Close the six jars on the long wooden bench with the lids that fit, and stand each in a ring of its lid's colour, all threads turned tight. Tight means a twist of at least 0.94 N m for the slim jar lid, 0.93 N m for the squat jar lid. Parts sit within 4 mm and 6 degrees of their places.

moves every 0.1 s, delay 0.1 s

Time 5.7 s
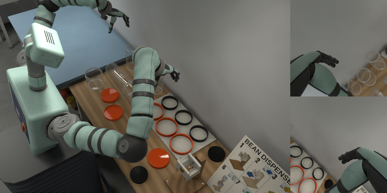C548 R517688436500600500584500554081t513490603i518589604m503590605e488680358 L466688530500600500416500446081t513510603i518411604m503410605e384666552

hold
hold
hold
hold
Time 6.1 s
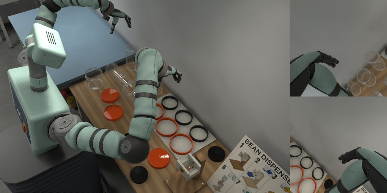C548 R519689436499600500584501554081t513490603i518589604m503590605e488680358 L469689530499600500416500446081t513510603i518411604m503410605e385666551

hold
hold
Lt500504499i500495498m500498499
Lt499511494i500488493m500491495
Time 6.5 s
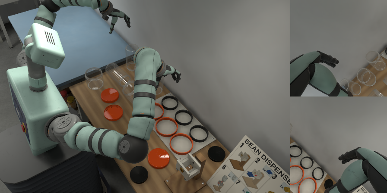C548 R518689436500600500584500554081t513490603i518589604m503590605e488680358 L468689530500600500416500446081t513510603i518411604m503410605e385666551

Lt500517490i500484491m500488493
Lt500516488i500485489m500482488
Lt500511491i500488491
Li500491492m500491493
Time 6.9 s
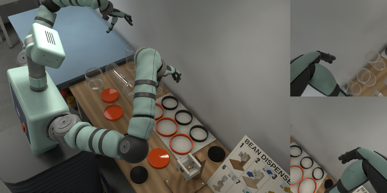C548 R518689436500600500584500554081t513490603i518589604m503590605e488680358 L468689530500600500416500446081t512528593i518396597m503395596e385666551

Li500495494
Lt501501499i500496495
Li500496495
Ri500501500 Li500499498
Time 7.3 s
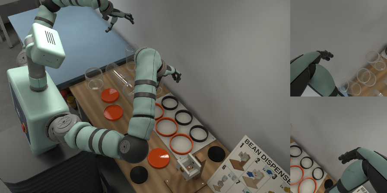C548 R518689436500600500584500554081t513490603i518589604m503590605e488680358 L468689530500600500416500446081t513531589i518390591m503389591e385666551

Rt500495498i500506497m500503498
Rt499488494i500513493m500510495
Rt500483489i500518488m500516490
Rt500484488i500517487m500517488
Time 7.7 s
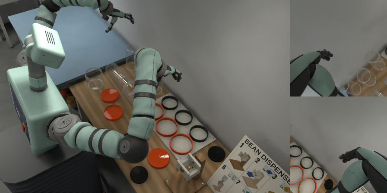C548 R518689436500600500584500554081t512482600i518595602m503596602e488680358 L468689530500600500416500446081t513531589i518390590m503389591e385666551

Rt500490491i500511490m500512490
Rt500495495
hold
hold
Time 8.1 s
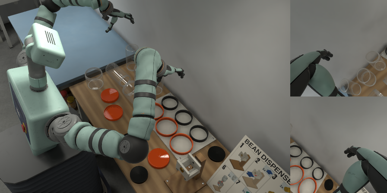C548 R518689436500600500584500554081t513469590i518610590m503610591e488680358 L468689530500600500416500446081t513531589i518390590m503389591e385666551

R499499499502504501500t500504503i500495504m500496504 L497504502500499500500t499496504i500505504m500505504
R502503498504509502500t500509507i500489508m500490508 L496511504t499491507i500511508m500511508
R514517496505515503500t500511508i500488509m500488509 L494521508500498500500t500489508i500512509m500513509
R526532493505518503500t500509507i500495504m500495504 L492530512t500491506i500505504m500506504
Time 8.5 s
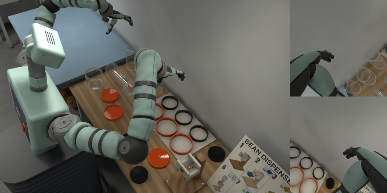C548 R520691435498600504589500546081t513474594i518603595m503604596e488680357 L467692531500600500417500445081t513526594i518397595m503396597e384667552

R532541491504517503500i500496503m500495503 L492535514500499500500i500505503m500505503
R534543490503515502500i500498501m500499500 L491536514500499500500t500500501m500502500
R534544489502514501500t500506502i500488505m500493503 L490537514t500492503i500512505m500507503
R534544489502513501500t500497497i500498501m500498501 L490537514500499500500t500503498i500501501m500501501
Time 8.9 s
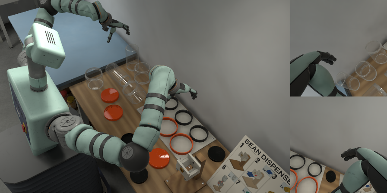C548 R534709432495599511597503522081t513482599i518597599m503599600e489686354 L464709538500600500418500443081t513519599i517403600m503403600e379675558

R534543490501512501500t501500500i500501499m500501500 L490537514500498500500t500499500i500498499m500498500
R534544491500512500500t500511504i500495502m500497501 L490537514t500489504i500506502m500503501
R534544491500512500500t500498500i500502500m500500501 L491537514t500501500i500498499m500499500
R535544490499513500500t500502501i500499501m500498501 L491538514500499500500t500498501i500502501m500502501
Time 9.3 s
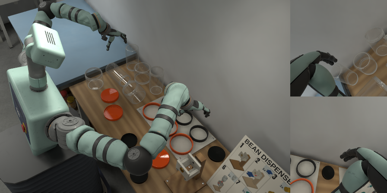C548 R550729427495599513600505504081t513487601i518592601m503596601e491693355 L460726544500600500419500442081t513513602i517408602m503405602e373682562

R535544491499513500500t500495497i500504498m500502499 L490538513t500506497i500495498m500498499
R534544491498512500500 L490537514500499500500
R534544491498511499500t500497499m500501500 L491537514500498500500
R534544491497512499500 L491537514m500499500
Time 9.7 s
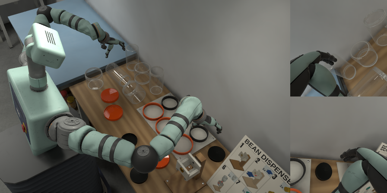C548 R566749423496599512599506485081t513483599i518596600m503597601e496702361 L456743550500600500420500440081t513517599i518404600m503404601e369690565

R534544491496513499500 L491537513500499500500
R532543492495514498500 L491537512500499500500
R525539495493515498500 L493534509500498500500
R516534497492515498500 L496529505
